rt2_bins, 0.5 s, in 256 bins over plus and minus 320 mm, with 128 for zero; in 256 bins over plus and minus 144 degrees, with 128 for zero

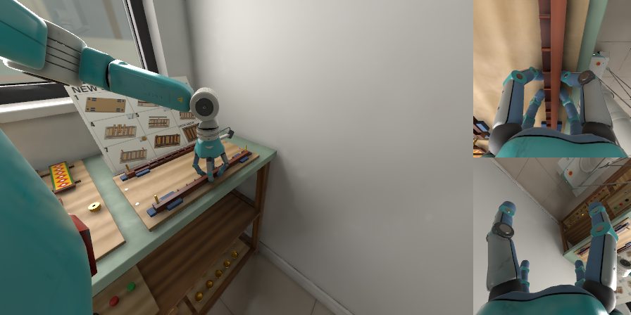R 444 -61 394, 0 0 -100, 0 100 0, 126, tips 0 -73 123, 72 0 123, 0 72 123, -72 0 123. L 386 383 25, -1 0 -100, 71 -70 -1, 32, tips 0 22 123, 23 0 122, 0 -24 122, -22 0 123. Base. Head 42 32. Camera 143 60 331, 63 57 -53, 67 -74 0

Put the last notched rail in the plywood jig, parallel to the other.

0 128 128 128 128 128 128 0 128 128 128 128 128 128 128 128 128 128 128 128 128 128 128 128 128 128 162 128 134 129 136 129 130 127 120 130 120 129 130 128 128 128 128 128
